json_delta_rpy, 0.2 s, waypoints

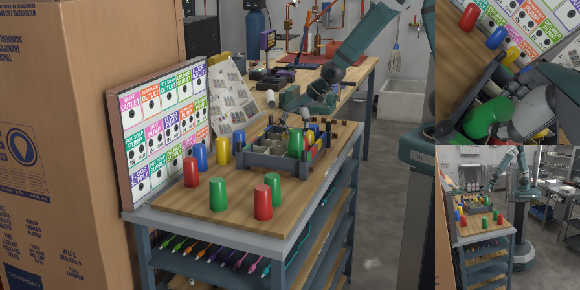R 214 -417 165, 0 0 -100, 32 -95 0, 39, tips 16 19 125, 24 73 125, 6 73 125. Base. Camera 1341 450 689, -62 -69 -37, -73 68 -5

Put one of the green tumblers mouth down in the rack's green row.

{"arm": {"position": {"x": -0.4, "y": -1.0, "z": -36.1}, "rotation": {"roll": -0.1, "pitch": 0.0, "yaw": 0.0}, "grip": 0.26, "thumb": {"thumb_x": 1.2, "thumb_y": 10.8, "thumb_z": -1.9}, "index": {"index_x": -1.1, "index_y": -4.3, "index_z": -0.6}, "middle": {"middle_x": 0.0, "middle_y": -5.8, "middle_z": -1.4}}, "base": {"forward": 0.1, "left": 0.0, "turn_left": 0.0}}
